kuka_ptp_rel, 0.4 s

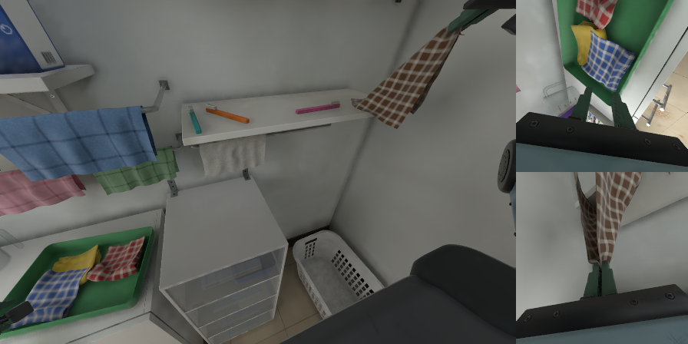R joints 109 63 -22 93 42 -110 20, 451 -593 1437, 76 -43 -49, 49 87 1, 3. L joints 67 85 -74 126 30 -62 150, 442 459 929, 60 27 -76, -80 10 -59, 34. Torso joints 475. Base. Head -20 37. Camera 148 -30 1409, 75 -27 -60, -34 -94 0

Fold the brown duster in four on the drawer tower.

R: PTP_REL {A1 4.24, A2 3.97, A3 -3.66, A4 3.59, A5 5.19, A6 0.64, A7 2.46}
R: GRIP(0.0)
L: PTP_REL {A1 0.47, A2 0.40, A3 0.41, A4 0.47, A5 0.41, A6 -0.19, A7 -0.19}
SET_torso({t1 -2.8})
